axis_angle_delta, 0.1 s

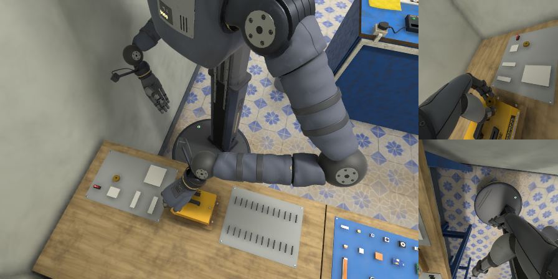R 175 -112 71, 9 92 -37, -8 -36 -93, 96, tips 15 -12 123, 21 106 124, 4 106 125, -13 107 122, -28 104 102. L 389 209 104, -1 1 -100, -96 27 1, 16, tips 15 -30 124, 24 -61 125, 6 -61 125, -10 -40 59, -21 -40 54. Base. Camera 424 392 847, -31 -30 -90, -68 73 -1

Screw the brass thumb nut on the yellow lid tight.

right position: 0.0 0.0 0.0
left position: 0.0 0.1 0.0; rotation: -0.02 -0.01 -1.00 22.5; gripper: 0.1; thumb: 0.1 -1.4 -0.5; index: -0.1 0.8 -0.3; middle: 0.0 0.6 -0.3; ring: 0.0 -0.1 -0.2; little: 0.0 0.0 -0.1
base: 0.0 0.0 0.0
